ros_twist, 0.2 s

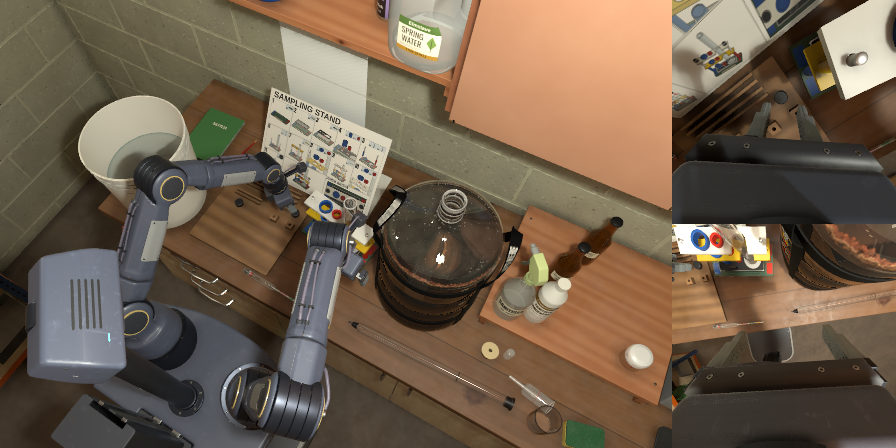R 392 -215 362, 17 -1 -98, -6 -100 0, 109. L 592 90 102, 16 -14 -98, -64 -77 0, 38. Base. Camera 8 -456 1448, 39 25 -89, 51 -86 -2

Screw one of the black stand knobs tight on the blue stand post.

right_twist: {linear: {x: 0.000, y: 0.000, z: 0.000}, angular: {x: 0.00, y: 0.00, z: 0.00}}
right_gripper: {position: 0.109}
left_twist: {linear: {x: 0.012, y: 0.014, z: -0.083}, angular: {x: 0.03, y: 0.02, z: 0.13}}
left_gripper: {position: 0.038}
cmd_vel: {linear: {x: 0.000, y: 0.000}, angular: {z: 0.00}}
